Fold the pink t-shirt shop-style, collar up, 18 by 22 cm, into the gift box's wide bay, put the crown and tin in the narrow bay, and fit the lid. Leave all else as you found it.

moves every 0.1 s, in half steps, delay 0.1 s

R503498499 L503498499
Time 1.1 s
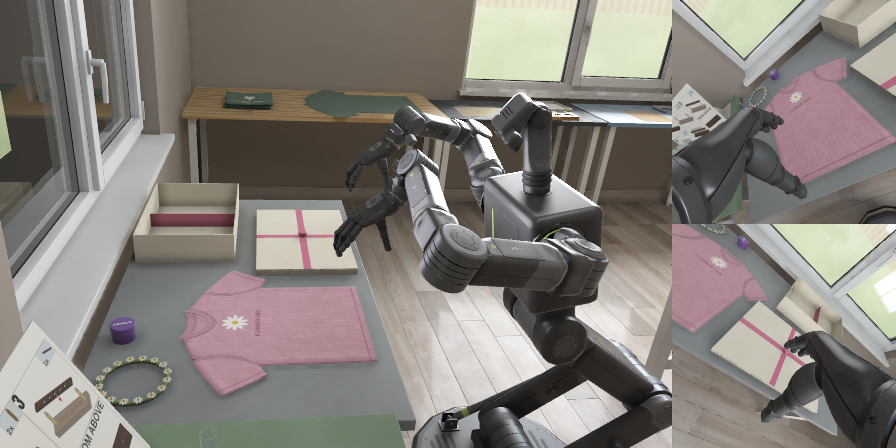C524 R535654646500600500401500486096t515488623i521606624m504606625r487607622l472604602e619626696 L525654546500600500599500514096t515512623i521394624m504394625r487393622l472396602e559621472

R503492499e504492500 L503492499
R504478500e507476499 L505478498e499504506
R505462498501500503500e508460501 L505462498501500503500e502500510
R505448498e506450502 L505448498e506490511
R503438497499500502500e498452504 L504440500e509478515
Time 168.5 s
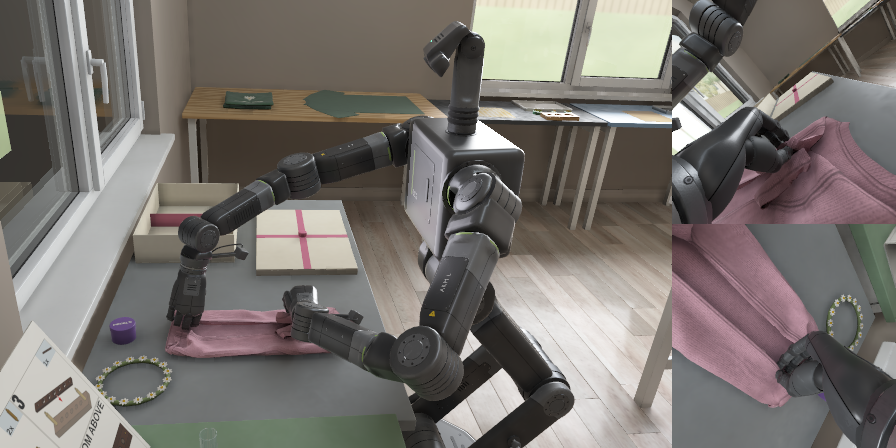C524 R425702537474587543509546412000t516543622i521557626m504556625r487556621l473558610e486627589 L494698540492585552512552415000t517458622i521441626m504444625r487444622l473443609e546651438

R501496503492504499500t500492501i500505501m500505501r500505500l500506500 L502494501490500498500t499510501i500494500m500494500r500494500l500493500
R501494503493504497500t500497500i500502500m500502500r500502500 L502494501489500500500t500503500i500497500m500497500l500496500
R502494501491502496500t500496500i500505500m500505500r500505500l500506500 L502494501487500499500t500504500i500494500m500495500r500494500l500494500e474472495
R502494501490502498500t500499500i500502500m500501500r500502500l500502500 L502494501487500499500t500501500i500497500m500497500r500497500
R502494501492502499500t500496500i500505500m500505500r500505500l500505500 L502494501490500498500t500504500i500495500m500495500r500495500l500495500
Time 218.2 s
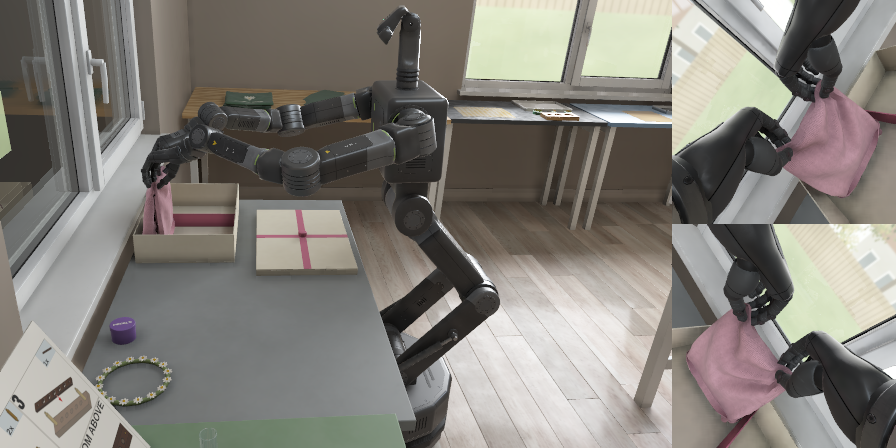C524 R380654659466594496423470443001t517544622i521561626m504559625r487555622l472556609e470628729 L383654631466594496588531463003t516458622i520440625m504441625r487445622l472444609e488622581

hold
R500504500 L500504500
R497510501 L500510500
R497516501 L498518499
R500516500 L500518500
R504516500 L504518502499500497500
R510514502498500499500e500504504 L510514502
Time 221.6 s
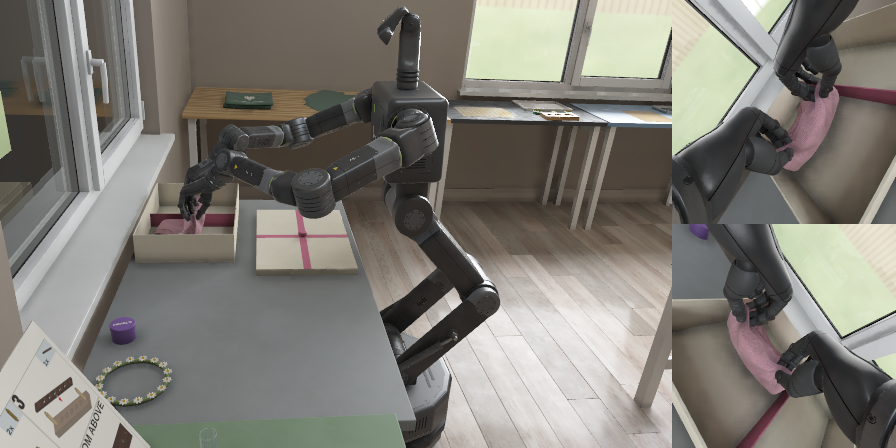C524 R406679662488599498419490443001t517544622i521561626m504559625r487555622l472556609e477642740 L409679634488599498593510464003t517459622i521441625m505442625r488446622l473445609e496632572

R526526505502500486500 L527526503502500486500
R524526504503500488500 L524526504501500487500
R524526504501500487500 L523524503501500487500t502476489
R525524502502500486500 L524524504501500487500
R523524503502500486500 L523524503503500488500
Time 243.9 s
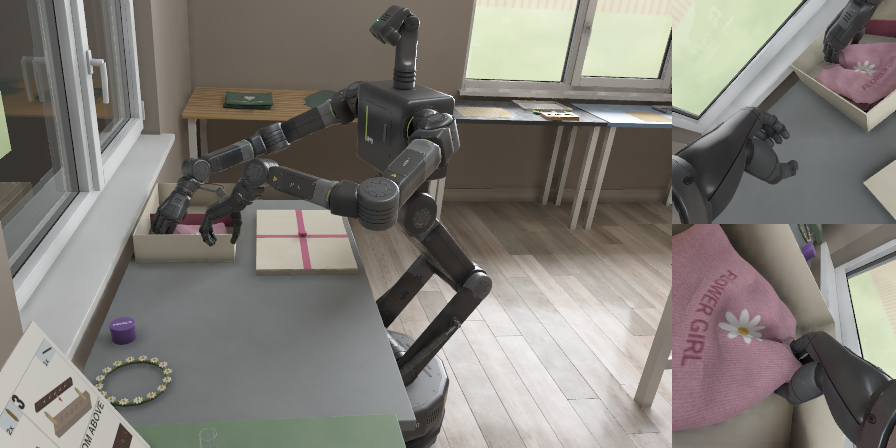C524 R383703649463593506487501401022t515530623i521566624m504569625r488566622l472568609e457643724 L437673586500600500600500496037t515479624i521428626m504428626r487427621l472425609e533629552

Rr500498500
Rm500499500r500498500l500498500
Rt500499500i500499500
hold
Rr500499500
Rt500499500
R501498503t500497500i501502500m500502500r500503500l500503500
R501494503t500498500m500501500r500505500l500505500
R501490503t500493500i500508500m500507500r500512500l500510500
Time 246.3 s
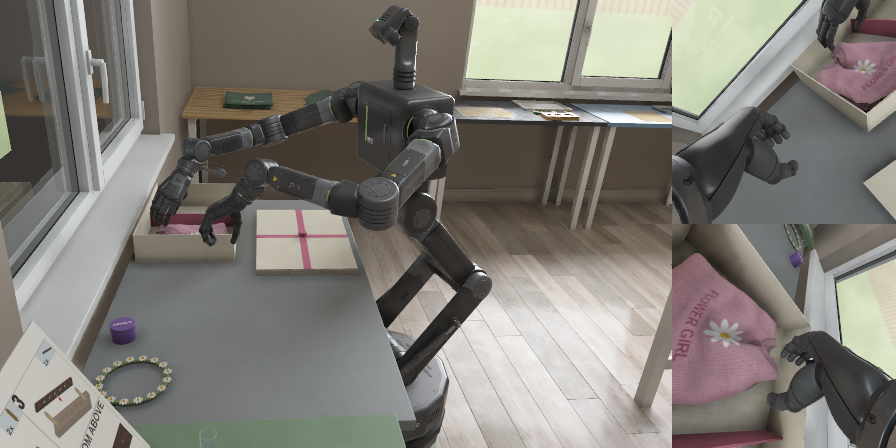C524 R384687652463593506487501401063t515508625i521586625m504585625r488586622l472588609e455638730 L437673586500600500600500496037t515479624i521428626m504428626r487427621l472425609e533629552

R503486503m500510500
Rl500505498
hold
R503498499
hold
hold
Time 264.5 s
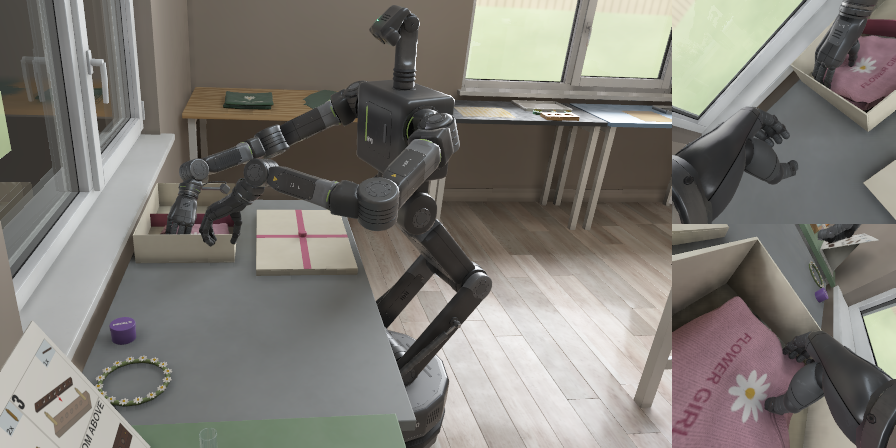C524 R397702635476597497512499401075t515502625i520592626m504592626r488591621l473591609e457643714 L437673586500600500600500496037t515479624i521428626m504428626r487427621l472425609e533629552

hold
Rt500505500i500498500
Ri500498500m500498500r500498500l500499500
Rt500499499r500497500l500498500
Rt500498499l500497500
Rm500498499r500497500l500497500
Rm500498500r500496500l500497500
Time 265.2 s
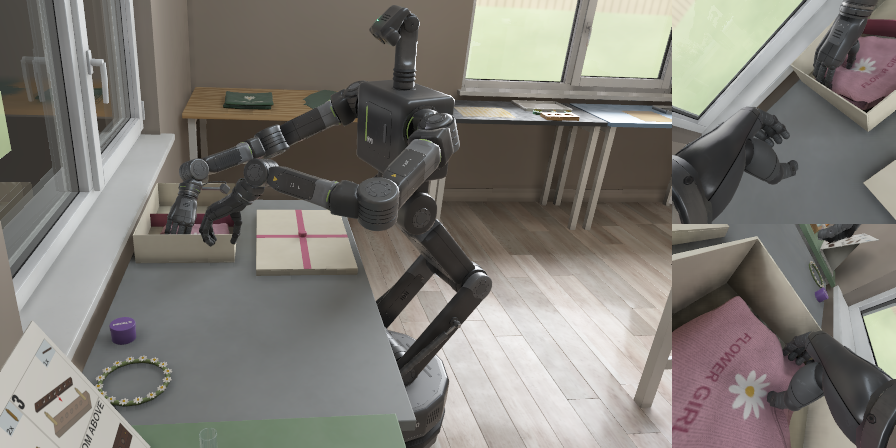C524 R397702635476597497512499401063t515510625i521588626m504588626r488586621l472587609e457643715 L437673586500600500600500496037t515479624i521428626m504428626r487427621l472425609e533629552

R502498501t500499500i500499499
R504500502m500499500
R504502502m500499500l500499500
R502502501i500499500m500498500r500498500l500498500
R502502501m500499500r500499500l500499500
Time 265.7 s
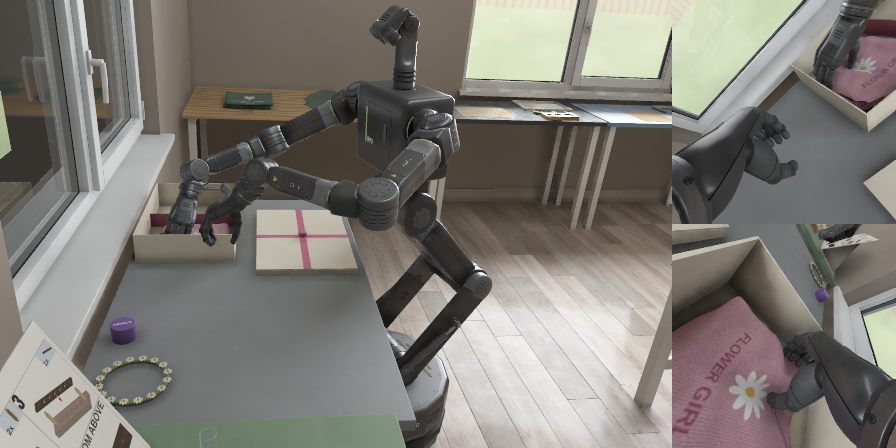C524 R397702635476597497512499401063t515509624i521587625m504586625r488582621l472584609e457643715 L437673586500600500600500496037t515479624i521428626m504428626r487427621l472425609e533629552

R501500503t500498500i500501500m500502500r500503501l500503501
Rt500496500m500503500r500507501l501505501
R502498505t500496500i500502500m500504500r500508500l501505500
R502498505t500498500i500499500m500501500r500504500
R501498507l500502499
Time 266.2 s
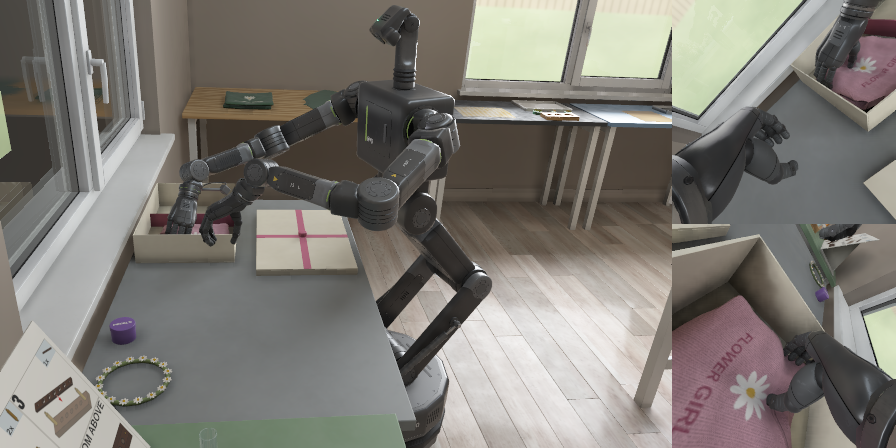C524 R397702635476597496512499401067t515506625i521589625m504588625r488587622l473588609e457644715 L437673586500600500600500496037t515479624i521428626m504428626r487427621l472425609e533629552

Rt500502500r500496500l499499499
R499498506t501507500i500496501m500498500r500494500l499498499
Rt501511500i500493501m500497500l499498499
R500498504t501512499i500493500m500496499r500497500
R502500505t500510499i500493499m500496499r500497500l500498499
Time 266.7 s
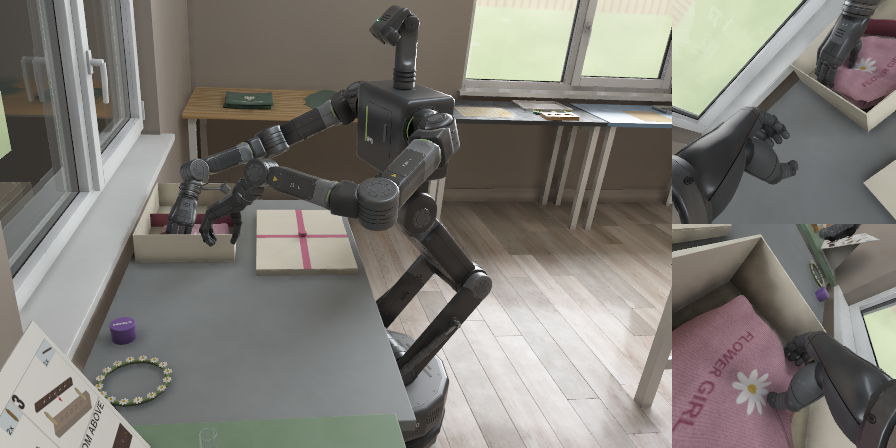C524 R397702636476597497512499401060t515512625i521586626m504587625r488583622l473584610e457644715 L437673586500600500600500496037t515479624i521428626m504428626r487427621l472425609e533629552

R502500505i500494499m500495500r500495500l500496500
R502498505t500503500i500495500m500495501r500493500l500494500
Rt500500501r500494500l500495500
Rt500499500m500497500r500495500l500495500
Ri500498500m500498500r500496500
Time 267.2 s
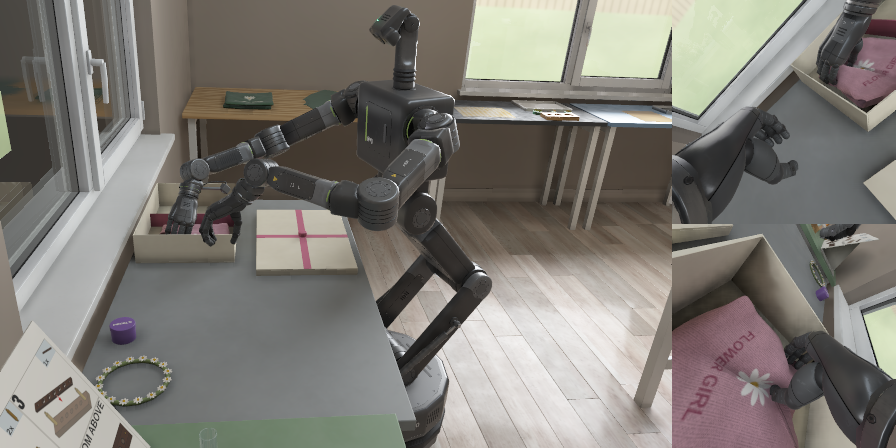C524 R397702637476597497512499401044t515520624i521578625m504580625r488576622l473578609e457644716 L437673586500600500600500496037t515479624i521428626m504428626r487427621l472425609e533629552

Ri500498500m500498500l500497500
hold
Rt500499500
Rr500499500
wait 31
R502494501t500499501i501500500r500501500l500501500
R502488501t500498501i500501500m500501500r500503500l500503500
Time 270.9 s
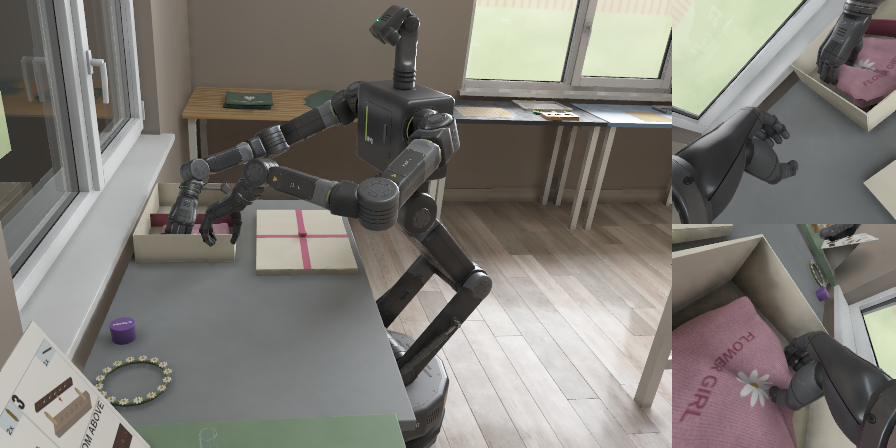C524 R397702637476597497512499401044t515518624i521577625m504577625r488572622l472574609e457644716 L437673586500600500600500496037t515479624i521428626m504428626r487427621l472425609e533629552

R502482501t500492500i500507500m500507500r500511500l500512501
R502480501t500497500i500502500m500502500r500507500l500506500e492486503
R502478501t500493500i500506500m500506500r500510500l500508500
R500476500t500498500i500501500m500501500r500503500l500502499
R502474501t500496500i500504500m500504500r500505500l500504500
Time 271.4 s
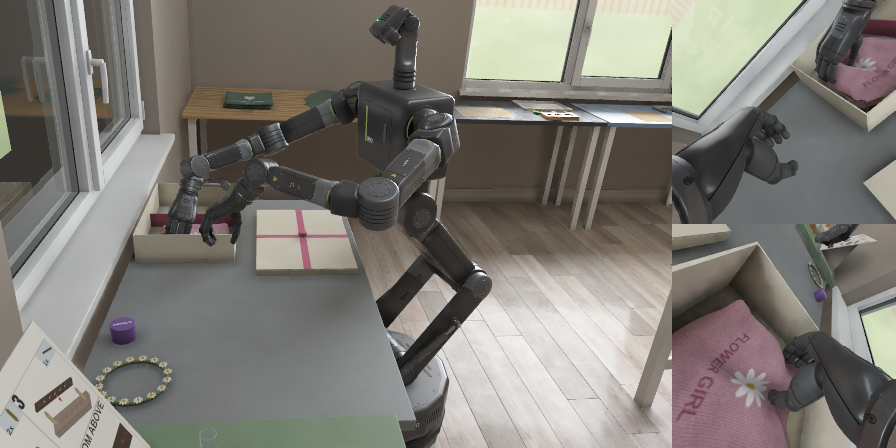C524 R397699637476597497512500401056t515511625i521582625m504582625r488583622l472585610e456641718 L437673586500600500600500496037t515479624i521428626m504428626r487427621l472425609e533628552

R502472501t500499500i500501500m500501500r500501500
R502470501l500501500
R502468501t500502500r500498500l500499500
R502470501t500501500i500499500m500499500l500500499
R502476501t500503500i500497500m500497500l500499500
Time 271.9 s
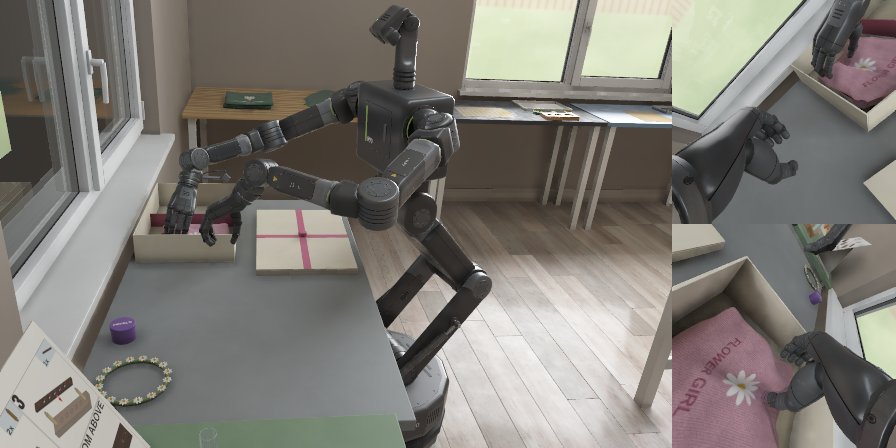C524 R397692637476597497512499401059t515510625i521584625m504584625r488584622l472586610e454639720 L437673586500600500600500496037t515479624i521428626m504428626r487427621l472425609e533629552

R502484501t500503500i500498500m500499500r500497500l500497500
R500488500501500498500t500510500i500495500m500497500r500495500l500494500
R500490500t500503500m500495500l500496500
R501490498t500505500m500497500r500495500l500495500
R501492498500502500500t501513498i500491499m500494499
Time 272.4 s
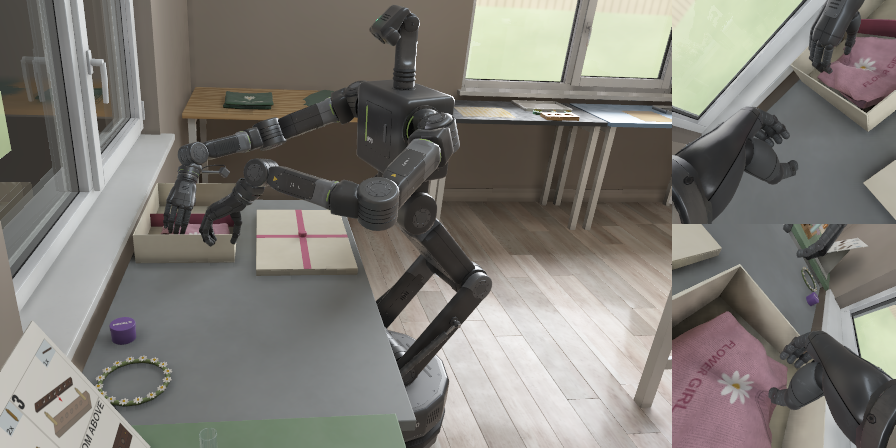C524 R397689637477597497512500401048t515517625i521579625m504580625r488579622l472581609e454638719 L437673586500600500600500496037t515479625i521428626m504428626r487427621l472425609e533629552

R501492498t500504500i500495500m500496500r500495499l500496500
R499492497501500498500i500496500m500495500l500497500
R499492497t500501500m500499500r500495500l500495500
R499494497t500511498i500494499m500498499
R501494498t500504500i500496500m500495500r500496500
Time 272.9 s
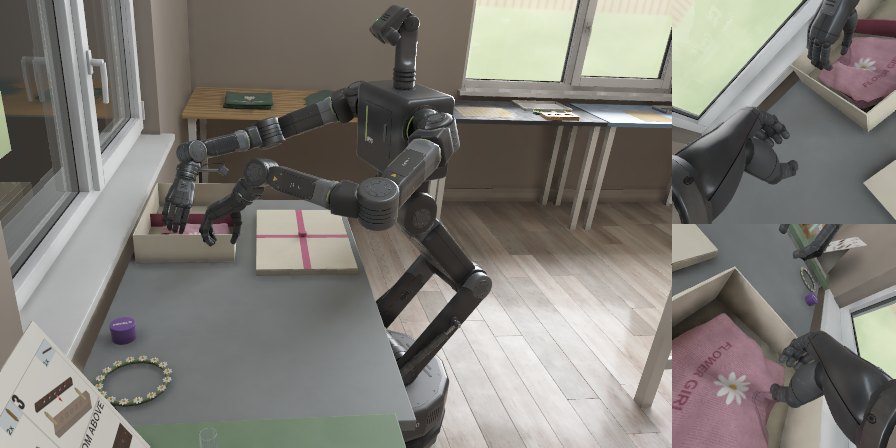C524 R396688636477597497512500401035t515523624i521572625m504574625r488572622l472574609e453637718 L437673586500600500600500496037t515479624i521428626m504428626r487427621l472425609e533629552

R501494498501502498500i500496500m500496500r500496500l500496500
R499494497t500500501i500497501m500496501r500495500l500495500
R499496497i500496500m500496500l500495500
R499494497t500504500i500495500m500495500r500495500l500495500
R499494497i500496500m500495500
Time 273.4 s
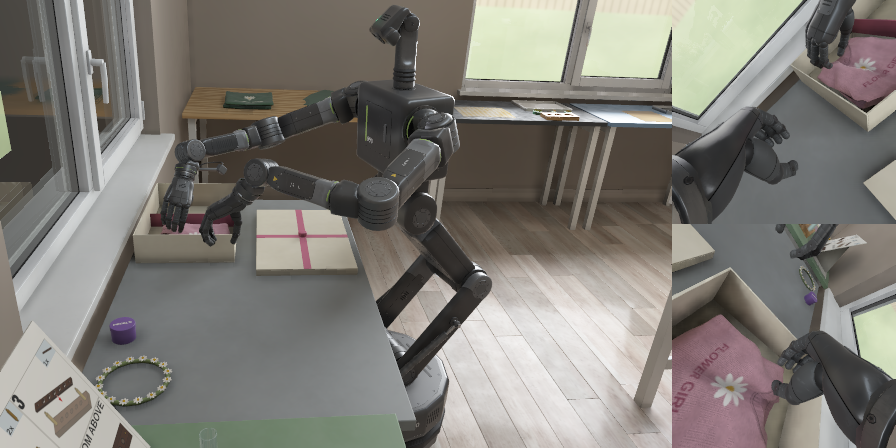C524 R396687635478598498511500401023t515529624i521566625m504568625r488566622l472568609e453636716 L437673586500600500600500496037t515479625i521428626m504428626r487427621l472425609e533629552

Rt500504500i500495500m500495500r500495500l500495500
R500496500499500497500t500504500m500495500
R500496500t500502500i500498500m500499500
Rt500509497i500495498m500498499
Rt500501500i500499500m500499500
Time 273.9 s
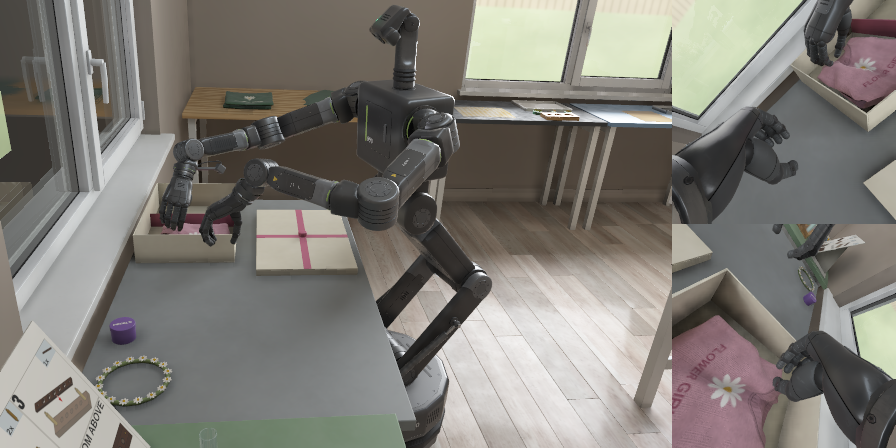C524 R395687635480598497511500401012t516534624i521560625m504562625r488560622l472562609e453636715 L437673586500600500600500496037t515479625i521428626m504428626r487427621l472425609e533628552

Rt500506498i500497499m500498499
Rt501508498i500496499m500497499
Rt500497501i500501500m500499500
R504502502t500497501i500501501m500501501
R506510502t499493502i500504501m500501501
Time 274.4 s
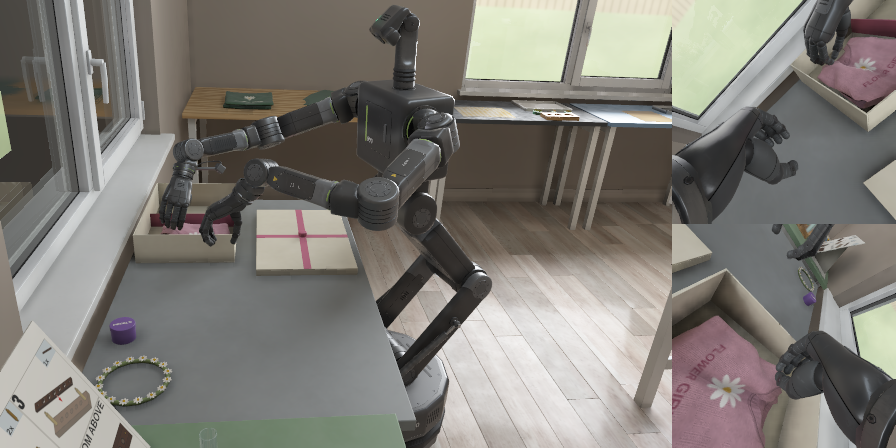C524 R395687635480598498511500401001t516541622i521556624m504559624r488560622l472562609e453636715 L437673586500600500600500496037t515479624i521428626m504428626r487427621l472425609e533629552

R507518505i500502501
R506524507
R508526508
R508530508
R508528506
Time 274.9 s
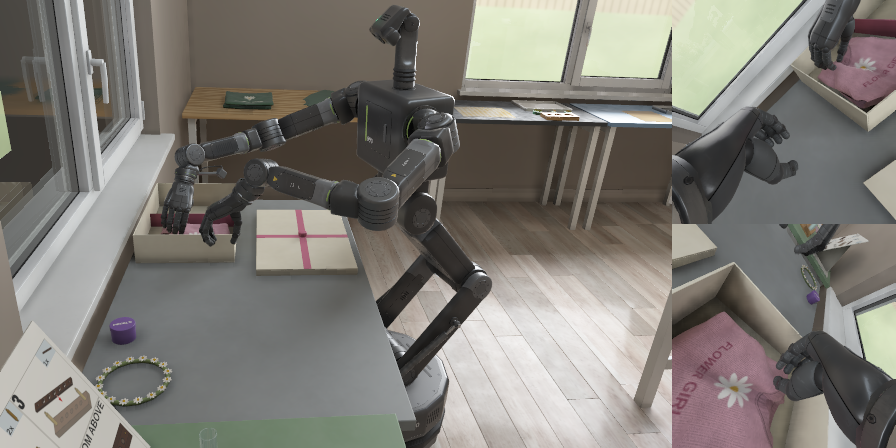C524 R397692636480598498511500401010t515535624i521560626m504560625r488560622l472562609e454639716 L437673586500600500600500496037t515479624i521428626m504428626r487427621l472425609e533629552

R505524504
R504520502
R503514499
R505512493
R504510491
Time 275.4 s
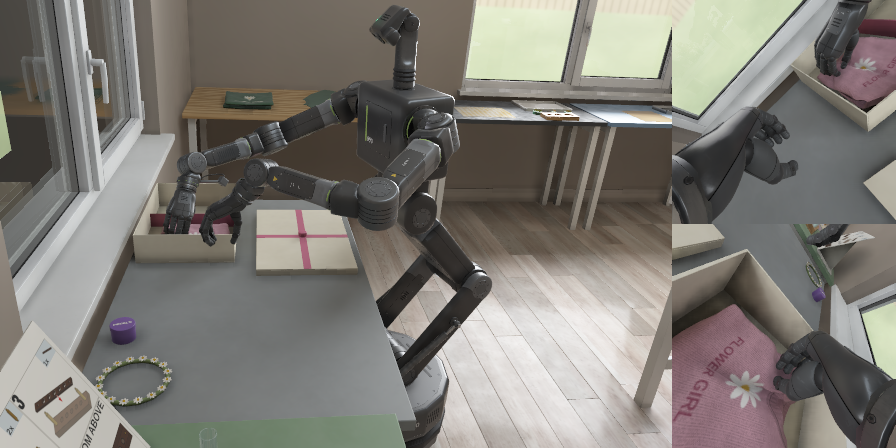C524 R397698636480598498511500401010t515535624i521560626m504560625r488560622l472562609e455641716 L437673586500600500600500496037t515479624i521428626m504428626r487427621l472425609e533629552

R504510491
R503508488
R503508488
R504506491
R502502494
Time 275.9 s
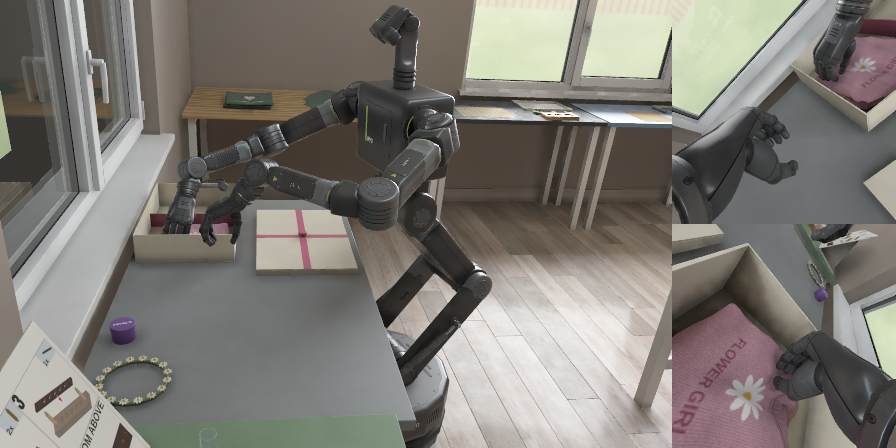C524 R398701634480598498511500401010t515535624i521559626m504560625r488560622l472562609e456642712 L437673586500600500600500496037t515479624i521428626m504428626r487427621l472425609e533629552

hold
hold
hold
Ri500501500
hold
Ri500502500
hold
Rt500499500
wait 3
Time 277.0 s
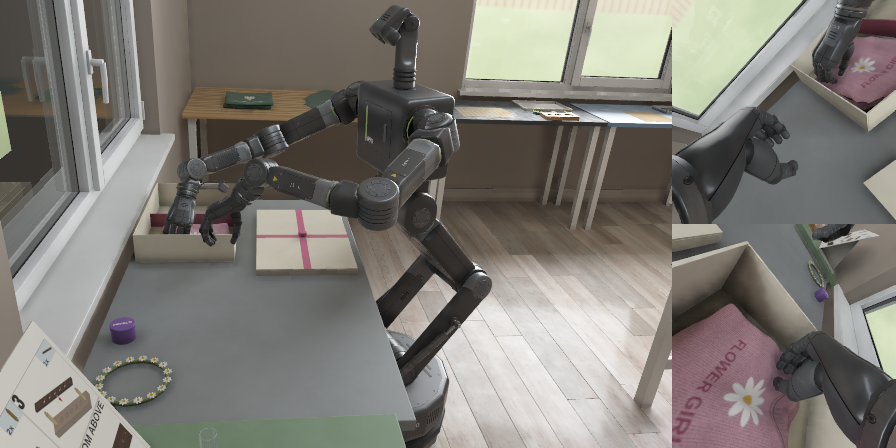C524 R398701633480598498511500401011t515534624i521559626m504560625r488560622l472562609e456642711 L437673586500600500600500496037t515479624i521428626m504428626r487427621l472425609e533629552

Rt500501500i501501501
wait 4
Ri500501500
hold
Ri499501500
R503500503
R502500505
R500500509
R500498511i500501500
R500500511t501500501
R500500511
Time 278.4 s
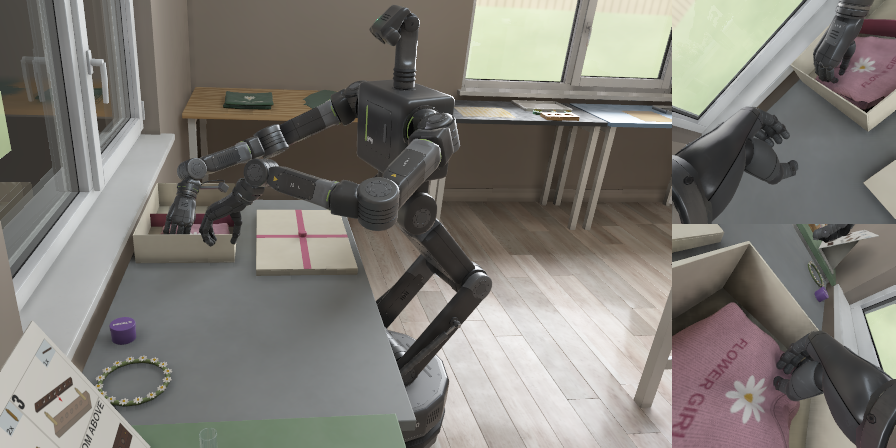C524 R398701634480598497511500401011t515535624i521561626m504560625r488560622l472562609e456642713 L437673586500600500600500496037t515479624i521428626m504428626r487427621l472425609e533629552

R500500511
R500500509i501499500
Rt500499500i501498500
hold
Ri500497500
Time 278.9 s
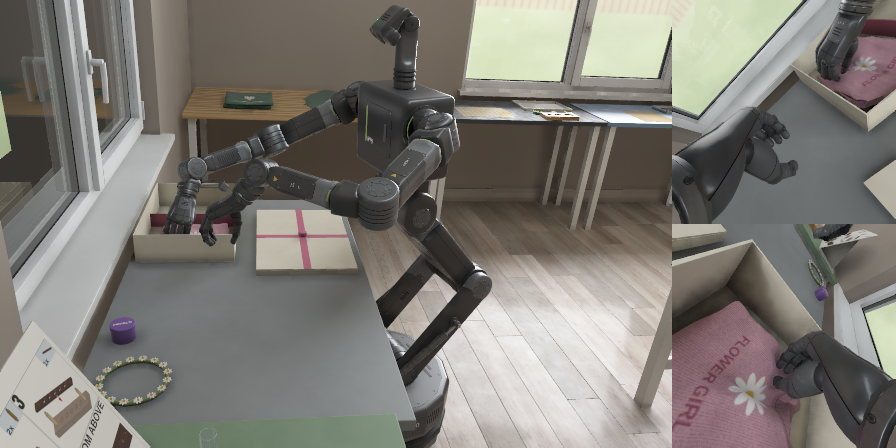C524 R397701635480598497511500401011t515535625i522561626m504560625r488560622l472562609e456642714 L437673586500600500600500496037t515479624i521428626m504428626r487427621l472425609e533629552

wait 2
R503490503t500499499i500498499
R503482503
R501472503t500499499
R500466500
R500462500i500501500
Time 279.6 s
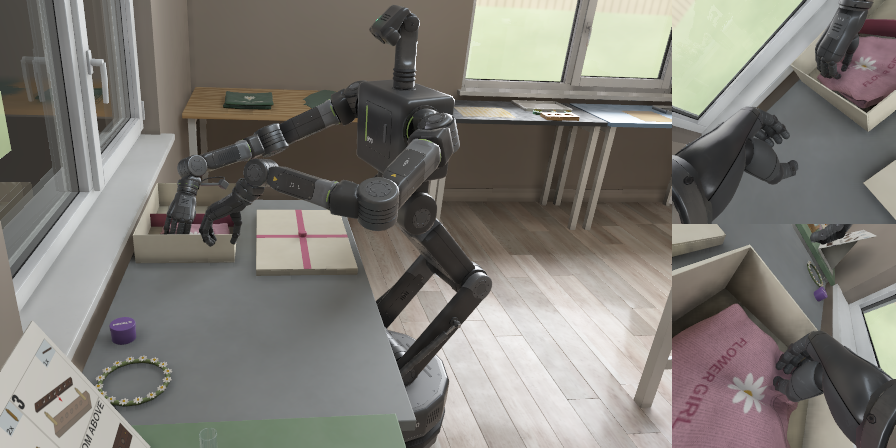C524 R397699636480598498511500401010t515534624i521558625m504560625r488560622l472562609e456642715 L437673586500600500600500496037t515479624i521428626m504428626r487427621l472425609e533629552

R502462501500502500500i499500500r500498500l501498500e490480509
R504462502498510499500i500501500r500499500l500499500
R505460504497518497500t500497500i500503500m500503500r500502500l500503500
R507460509495522496500t500496501i500505500m500504500r500505500l500505500
R507456514495524496500
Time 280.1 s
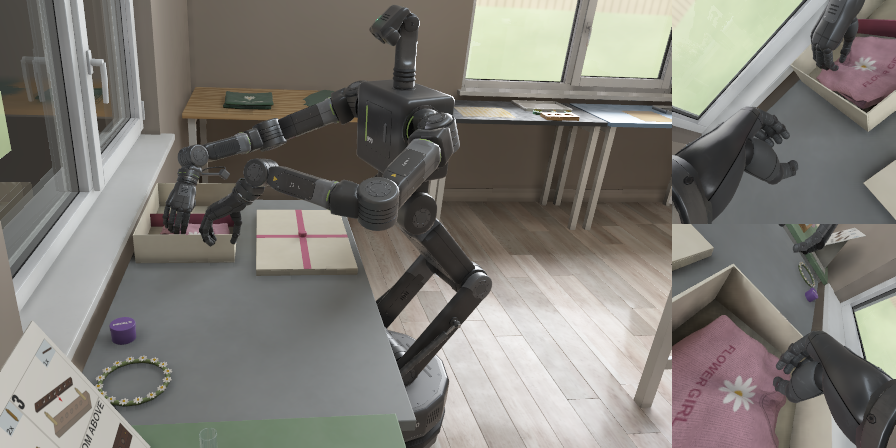C524 R398690636480598498505499400012t515533624i521559625m504560625r488560622l472562610e454638719 L437673586500600500600500496037t515479624i521428626m504428626r487427621l472425609e533628552

R507456518495524496500t500496500i500505500m500504500r500505500l500505500
R509456519495524496500t500498500i500503500l500503500
R511456520493524495500t500496500i500504500m500504500r500504500l500504500
R513456521493522495500
R511460520495522496500t500495500i500504500m500504500r500504500l500504500
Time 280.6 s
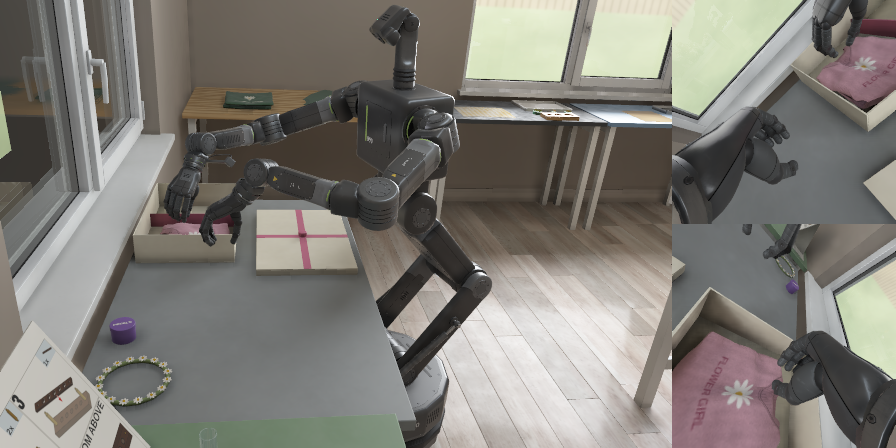C524 R399680640483599497484495401023t515528624i521566625m504566625r488567622l472569610e454636729 L437673586500600500600500496037t515479624i521428626m504428626r487427621l472425609e533628552

R509464519495524496500t500498500i500502500m500502500r500502500l500502500
R509470515495524496500t500496500i500504500m500504500r500504500l500505500
R508474512495522496500t500497500r500503500
R506484507497514497500
hold
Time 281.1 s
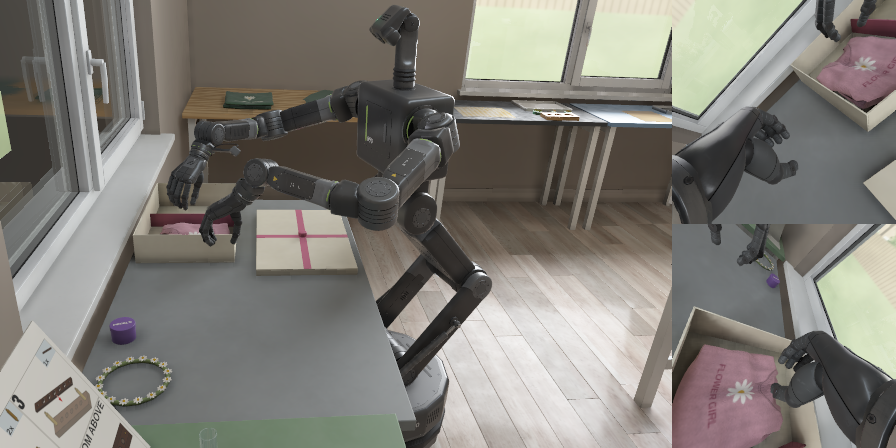C524 R401672644486599496465491407034t515523624i521571625m504571625r488572622l472575610e454634736 L437673587500600500600500496037t515479624i521428626m504428626r487427621l472425609e533628552

hold
hold
B500502500
B502508500
B504517499
B507526498
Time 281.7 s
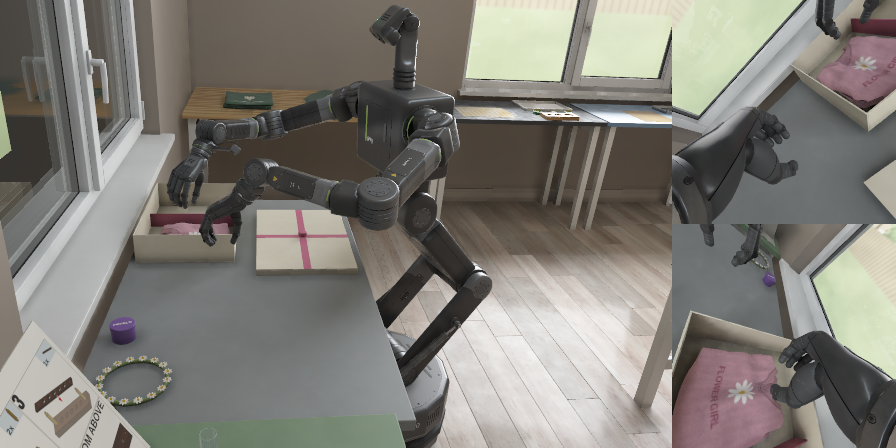C524 R402672644487599495463491408036t515521624i521572625m504572625r488573622l472575610e455634735 L437672586500600500600500496037t515479624i521428626m504428626r487427621l472425609e533628551

B509534497
B511542497
B512550497
B514555496
B515560496
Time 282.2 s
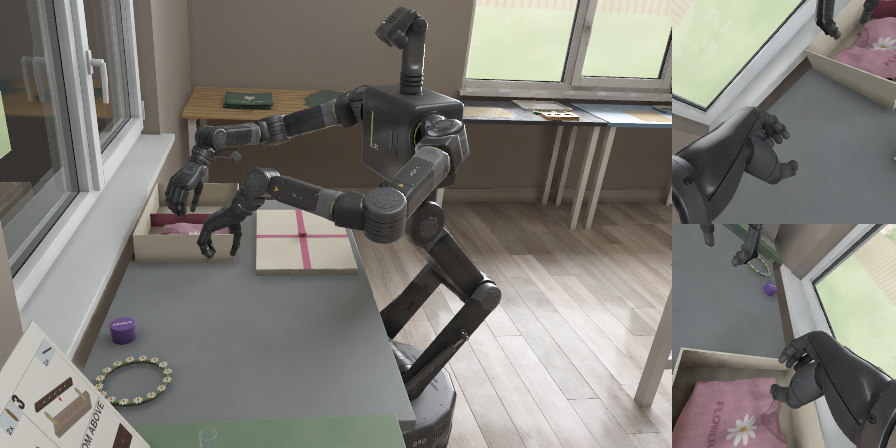C524 R405672625487599496462491408036t515521624i521572625m504572625r488573622l472575610e459634716 L440673567500600500600500495037t515479624i521428626m504428626r487427621l472425609e535629531

B516564495
B517568495
B518569495
B518569496
B518568495
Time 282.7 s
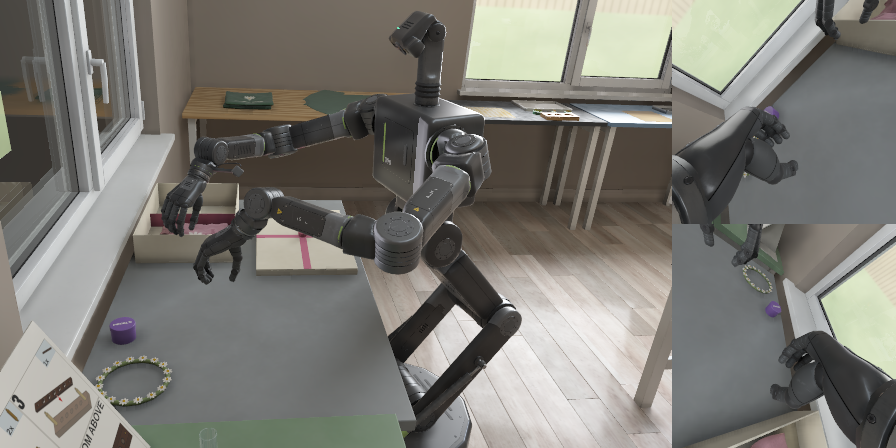C524 R411672593487599496460491409036t515521624i521572625m504572625r488573622l472575610e466634683 L444673535500600500600500493037t515479624i521428626m504428626r487427621l472425609e539628497

B517567495
B516565495
B515560496
B514555496
B513548497
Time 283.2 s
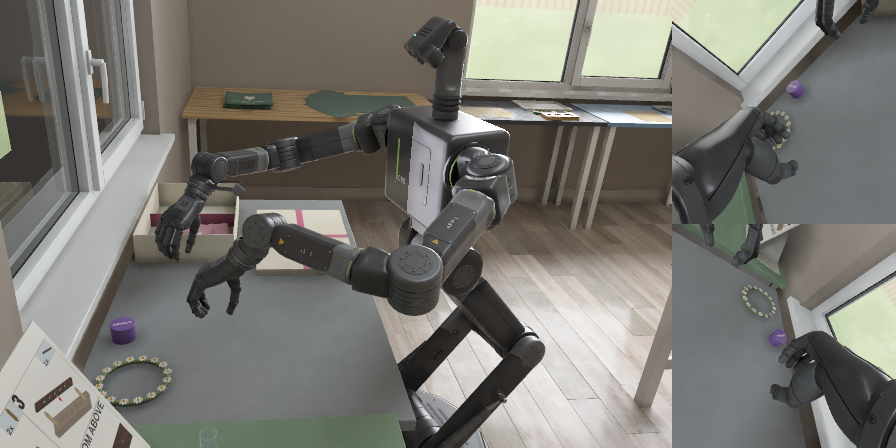C524 R416671558487599497459491409036t515521624i521572625m504572625r488573622l472575610e474634645 L449673498500600500600500491037t515479624i521428626m504428626r487427621l472425609e543628457

B511541497
B508534498
B506526498
B504517499
B502508499
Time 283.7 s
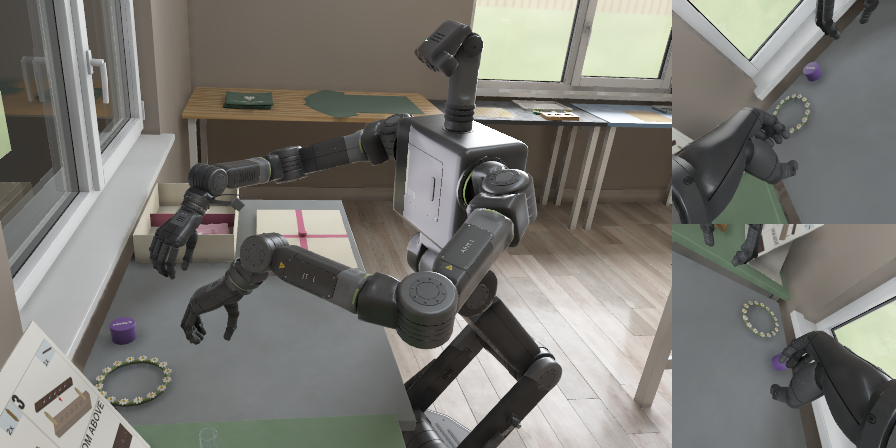C524 R419672541487599497458491410036t515521624i521572625m504572625r488573622l472575610e476634630 L451673481500600500600500490037t515479625i521428626m504428626r487427621l472425609e544628442

hold
hold
hold
hold
hold
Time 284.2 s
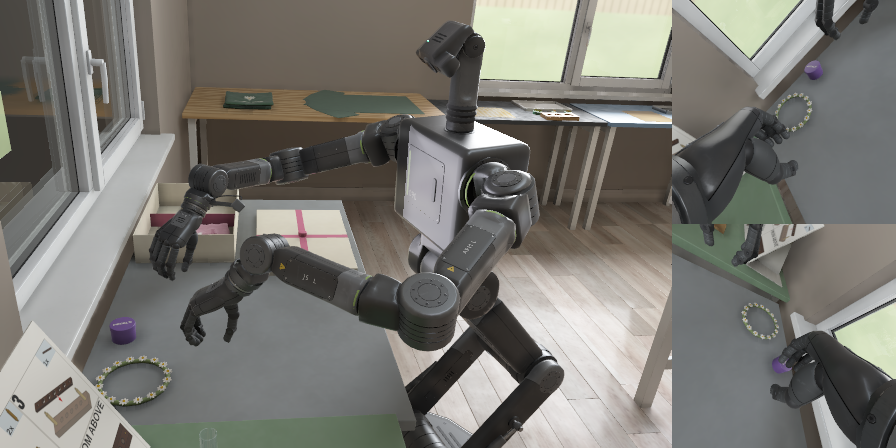C524 R419672540487599496458491410036t515521624i521572625m504572625r488573622l472575610e477634628 L451672480500600500600500490037t515479624i521428626m504428626r487427621l472425609e544628440

hold
hold
hold
R495502496497510501500t500498500i500502500m500502500r500502500l500502500 L495504502
R487506490497518503500t500497500i500503500m500503500r500503500 L487510501500502500500
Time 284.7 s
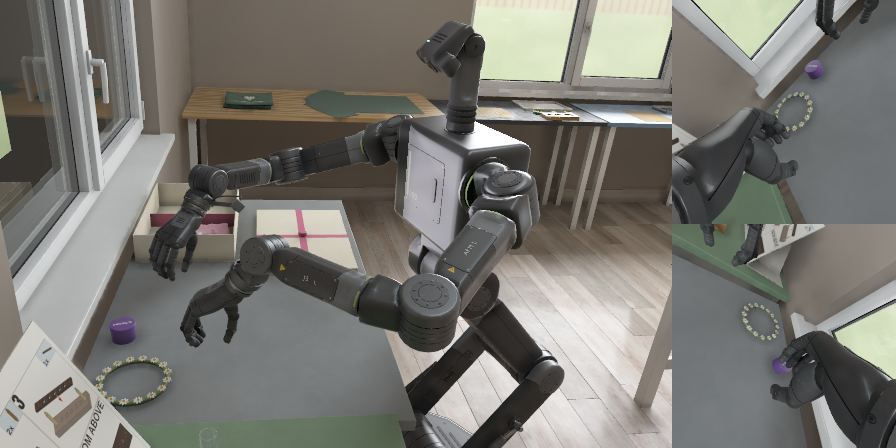C524 R419672539487599496458491410036t515521624i521572625m504572625r488573622l472575610e477634628 L451673480500600500600500490037t515479624i521428626m504428626r487427621l472425609e544629440

R480512485495524502500t500496500i500504500m500504500r500504500l500503500 L478518501
R477514483495526502500t500498500i500502500m500502500r500502500 L475520502500502500500t500499500i500501500m500501500r500501500l500501500
R473516482494526504500t500496500i500504500m500504500r500504500l500504500 L472522503
R470514478496526505500t500497500i500502500m500502500r500502500l500502500 L471522502499502502500
R468516479496526505500t500495500i500504500m500504500r500504500l500504500 L466526503
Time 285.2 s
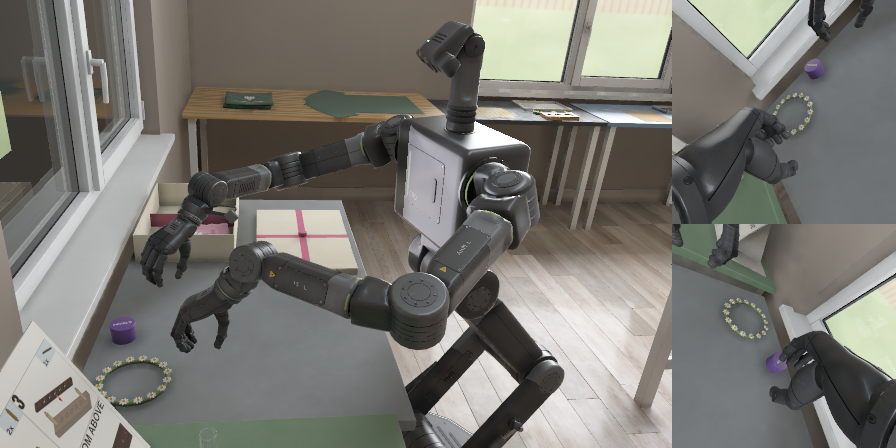C524 R414675536484599495442487420044t515518624i521576625m504576625r488577622l472579610e477637624 L445677480500600500599500489035t515478625i521428626m504428626r487428621l472426609e541630443

R467516477496524505500t500498500i500502500m500502500r500502500l500502500 L466526503500502500500t500499500
R467518477494524504500t500496500i500504500m500504500r500504500l500504500 L464528502500502500500
R465518476494524504500t501498500i500502500m500502500r500502500l500502500 L464526502i500501500
R467520477497526503500t501495500i500505500m500504500r500505500l500504500 L465528505499502502500
R467518477496526505500t500498500i500502500m500502500r500502500l501501500 L465526505499502502500m500501500r500501500l500501500
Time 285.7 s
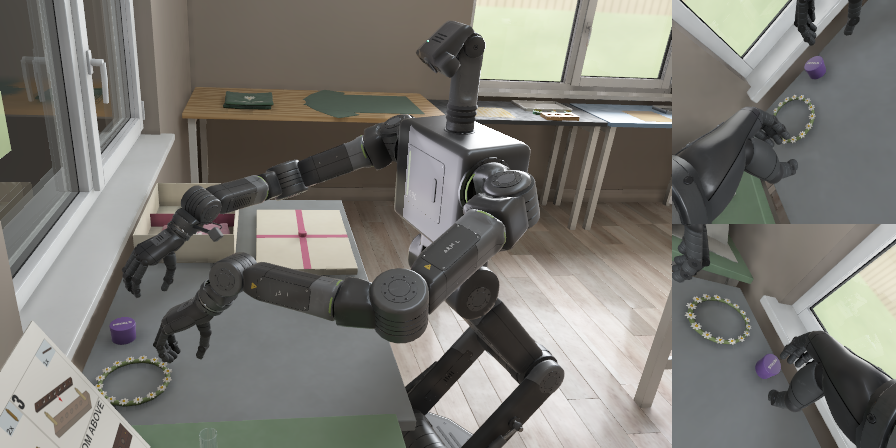C524 R404680530481598495427482434054t515512624i521581625m504581625r488582622l472584610e477640614 L436684481501600500599500487034t515477625i521429626m504429626r487428621l472426609e534632451

R468516477496526505500t500495500i500505500m500505500r500505500l501504499 L466524503
R469516480494524504500t500498500i500502500m500502500r500502500l500502500 L469522502500502500500t500499500
R473514482494524504500t500495500i500505500m500505500r500505500l500502500 L472520503
R477512483496526505500t500498500i500502500m500502500r500502500l500501500 L475518502499502502500i500501500
R480508485496526505500t500495500i500504500m500505500r500504500l500504499 L478516501499502502500
